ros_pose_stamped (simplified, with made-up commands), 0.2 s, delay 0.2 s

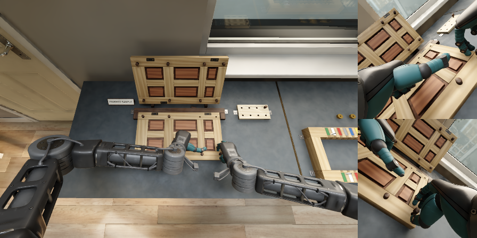R 324 -197 57, 0 0 -100, 100 0 0, 24, tips 15 27 124, 25 66 126, 6 67 125, -10 41 59. L 371 -25 64, 1 0 -100, -96 29 -1, 0, tips 109 -41 66, 20 -42 64, 6 -41 64, -10 -38 58. Base. Head 0 69. Camera 216 0 785, 36 0 -93, 0 -100 0
right_pose: {position: {x: 0.3240, y: -0.1972, z: 0.0566}, orientation: {x: 0.707, y: 0.707, z: -0.001, w: 0.001}}
right_gripper: {position: 0.0241}
right_thumb: {thumb_x: 0.0147, thumb_y: 0.0274, thumb_z: 0.1240}
right_index: {index_x: 0.0251, index_y: 0.0657, index_z: 0.1259}
right_middle: {middle_x: 0.0059, middle_y: 0.0673, middle_z: 0.1248}
right_ring: {ring_x: -0.0098, ring_y: 0.0414, ring_z: 0.0588}
left_pose: {position: {x: 0.3706, y: -0.0254, z: 0.0638}, orientation: {x: -0.596, y: 0.803, z: -0.002, w: 0.004}}
left_gripper: {position: 0.0000}
left_thumb: {thumb_x: 0.1091, thumb_y: -0.0410, thumb_z: 0.0656}
left_index: {index_x: 0.0202, index_y: -0.0417, index_z: 0.0638}
left_middle: {middle_x: 0.0059, middle_y: -0.0405, middle_z: 0.0641}
left_ring: {ring_x: -0.0098, ring_y: -0.0378, ring_z: 0.0585}
base: {forward: 0.0000, left: 0.0000, turn_left: 0.000}
head: {pan: -0.001, tilt: 1.200}

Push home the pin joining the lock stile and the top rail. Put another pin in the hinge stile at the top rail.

right_pose: {position: {x: 0.3563, y: -0.2308, z: 0.0810}, orientation: {x: 0.707, y: 0.707, z: -0.001, w: 0.001}}
right_gripper: {position: 0.0270}
right_thumb: {thumb_x: 0.0147, thumb_y: 0.0253, thumb_z: 0.1240}
right_index: {index_x: 0.0237, index_y: 0.0671, index_z: 0.1252}
right_middle: {middle_x: 0.0059, middle_y: 0.0678, middle_z: 0.1247}
right_ring: {ring_x: -0.0098, ring_y: 0.0403, ring_z: 0.0659}
left_pose: {position: {x: 0.3635, y: -0.0519, z: 0.0637}, orientation: {x: -0.579, y: 0.815, z: -0.002, w: 0.004}}
left_thumb: {thumb_x: 0.1092, thumb_y: -0.0405, thumb_z: 0.0658}
left_index: {index_x: 0.0203, index_y: -0.0412, index_z: 0.0641}
left_middle: {middle_x: 0.0058, middle_y: -0.0402, middle_z: 0.0643}
head: {pan: 0.000, tilt: 1.200}
